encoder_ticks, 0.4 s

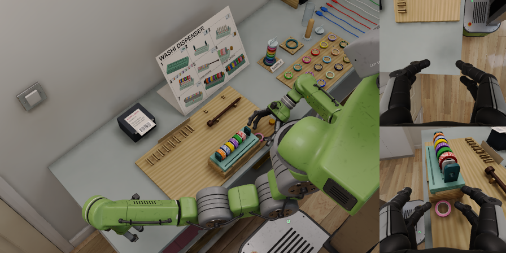R joints 19 -31 53 54 89 -110 18, 394 -92 74, 13 81 -57, 99 -16 0, 99, tips 18 -70 146, 18 45 147, -18 33 147, -18 -33 147. L joints 53 9 54 43 131 151 69, 405 534 215, 9 -24 -97, -100 -1 -9, 49, tips 18 33 146, 18 -33 147, -18 -66 146, -18 46 147. Torso joints 828. Base. Camera -86 640 1462, 42 -33 -84, -68 -74 -5
2267,1697,2651,2659,3061,801,2253,99,18,-70,146,18,45,147,-18,33,147,-18,-33,147,2648,2156,2667,2535,3537,3771,2832,49,18,33,146,18,-33,147,-18,-66,146,-18,46,147,828,0,0,2048

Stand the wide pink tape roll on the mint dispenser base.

2266,1734,2602,2633,3048,834,2205,99,18,-69,147,18,46,147,-18,33,147,-18,-32,147,2648,2154,2677,2529,3530,3779,2825,49,18,33,146,18,-33,146,-18,-66,146,-18,46,146,824,0,0,2048
